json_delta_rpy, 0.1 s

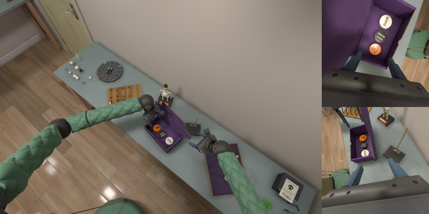R 817 -109 208, 10 64 -77, 99 -16 0, 74. L 784 180 133, 0 -25 -97, -100 1 0, 74. Base. Camera 442 -145 1266, 35 28 -89, 62 -79 0

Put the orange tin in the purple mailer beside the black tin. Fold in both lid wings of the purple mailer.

{"left": {"position": {"x": 4.0, "y": 14.9, "z": 20.4}, "rotation": {"roll": 0.3, "pitch": -0.2, "yaw": -1.3}}}
